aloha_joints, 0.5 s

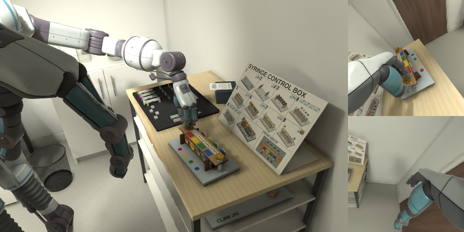R joints 76 68 -35 120 -109 96 -139, 591 -364 533, 0 0 -100, 100 0 0, 119, tips 21 -14 152, 30 130 154, 6 130 155. L joints 44 59 -44 98 80 -55 -30, 641 327 105, 0 2 -100, -60 80 2, 17, tips 22 -39 153, 34 -77 154, 9 -75 154. Torso joints 556. Base. Camera 770 -581 729, -16 82 -54, 99 15 -7
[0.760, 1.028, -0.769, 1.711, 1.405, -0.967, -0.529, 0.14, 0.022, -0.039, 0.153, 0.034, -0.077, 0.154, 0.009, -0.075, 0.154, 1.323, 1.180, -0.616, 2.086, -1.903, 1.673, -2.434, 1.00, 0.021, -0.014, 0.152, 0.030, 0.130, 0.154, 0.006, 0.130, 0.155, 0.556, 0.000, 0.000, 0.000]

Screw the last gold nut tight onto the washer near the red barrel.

[0.973, 0.847, -0.865, 1.379, 1.703, -1.515, -1.512, 0.01, 0.024, -0.060, 0.146, 0.031, -0.063, 0.150, 0.008, -0.067, 0.151, 1.323, 1.178, -0.616, 2.084, -1.903, 1.672, -2.434, 1.00, 0.021, -0.014, 0.152, 0.030, 0.130, 0.154, 0.006, 0.130, 0.155, 0.556, 0.000, 0.000, 0.000]
